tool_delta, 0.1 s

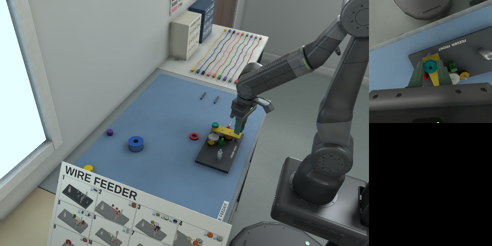R 256 751 881, -1 100 0, -61 0 -79, 24. Base. Camera 1688, 4 64 77, 100 -7 0

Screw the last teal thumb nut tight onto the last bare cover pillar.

R500499506500500500491 B500500500
